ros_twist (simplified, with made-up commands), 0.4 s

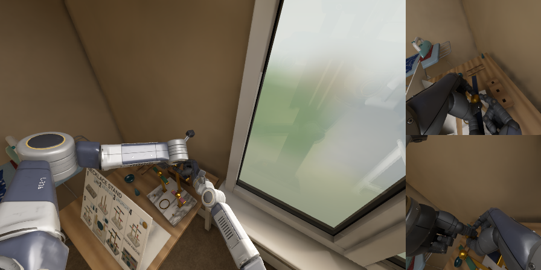R 571 160 979, 25 95 -21, 97 -25 -1, 8, tips 15 31 124, 15 63 125, 7 45 62, -10 43 56, -22 42 51. L 572 169 985, 20 -19 -96, -48 -87 7, 8, tips 20 -31 124, 15 -64 125, 7 -45 63, -10 -43 56, -22 -42 51. Base. Head 4 39. Camera 120 7 1543, 77 6 -64, 7 -100 0

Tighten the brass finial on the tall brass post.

right_twist: {linear: {x: -0.001, y: -0.001, z: 0.000}, angular: {x: 0.00, y: 0.00, z: 0.21}}
right_gripper: {position: 0.000}
right_thumb: {thumb_x: -0.014, thumb_y: -0.090, thumb_z: 0.040}
right_index: {index_x: -0.018, index_y: 0.090, index_z: 0.045}
right_middle: {middle_x: 0.000, middle_y: 0.000, middle_z: 0.000}
right_ring: {ring_x: 0.000, ring_y: 0.000, ring_z: 0.000}
right_little: {little_x: 0.000, little_y: 0.000, little_z: 0.000}
left_twist: {linear: {x: 0.002, y: 0.002, z: 0.000}, angular: {x: -0.01, y: 0.01, z: 0.21}}
left_gripper: {position: 0.000}
left_thumb: {thumb_x: 0.009, thumb_y: 0.082, thumb_z: 0.040}
left_index: {index_x: -0.018, index_y: -0.090, index_z: 0.045}
left_middle: {middle_x: 0.000, middle_y: 0.000, middle_z: 0.000}
left_ring: {ring_x: 0.000, ring_y: 0.000, ring_z: 0.000}
left_little: {little_x: 0.000, little_y: 0.000, little_z: 0.000}
cmd_vel: {linear: {x: 0.000, y: 0.000}, angular: {z: 0.000}}
head: {pan: 0.00, tilt: 0.00}
